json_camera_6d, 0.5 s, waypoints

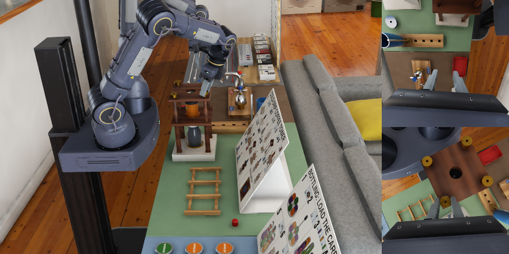R 52 -135 1633, -27 76 59, 45 -44 77, 27. L 54 -266 1912, 7 88 46, -99 -1 17, 38. Base. Camera 933, -7 -88 -46
{"right": {"position": [0.052, -0.135, 1.633], "rotation": [-0.850, -0.476, 0.225, 0.453, -0.444, 0.773], "gripper": 0.027}, "left": {"position": [0.054, -0.266, 1.912], "rotation": [-0.156, 0.466, -0.871, -0.985, -0.012, 0.170], "gripper": 0.038}, "base": [0.000, 0.000, 0.000]}

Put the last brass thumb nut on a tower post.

{"right": {"position": [0.052, -0.133, 1.636], "rotation": [-0.850, -0.476, 0.225, 0.453, -0.443, 0.774], "gripper": 0.017}, "left": {"position": [0.055, -0.267, 1.912], "rotation": [-0.154, 0.467, -0.871, -0.986, -0.010, 0.169], "gripper": 0.038}, "base": [0.000, 0.000, 0.000]}
